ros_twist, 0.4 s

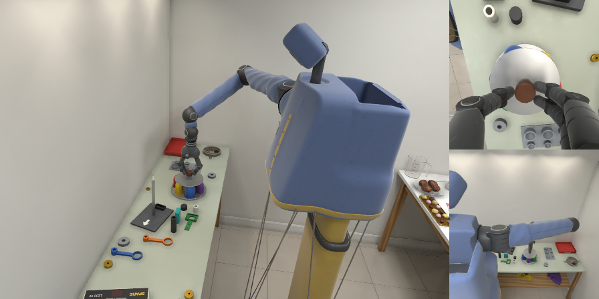R 550 -530 919, 0 0 -100, 97 -24 0, 36, tips 0 -30 177, 15 28 178, -15 30 178. Base. Camera 406 1218 1979, -3 -89 -46, -100 -1 8

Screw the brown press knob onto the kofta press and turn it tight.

twist: {linear: {x: 0.000, y: -0.001, z: -0.001}, angular: {x: 0.00, y: 0.00, z: 1.76}}
gripper: {position: 0.043}
thumb: {thumb_x: 0.000, thumb_y: -0.004, thumb_z: 0.000}
index: {index_x: 0.000, index_y: 0.002, index_z: 0.000}
middle: {middle_x: 0.000, middle_y: 0.000, middle_z: 0.000}
cmd_vel: {linear: {x: 0.000, y: 0.000}, angular: {z: 0.000}}
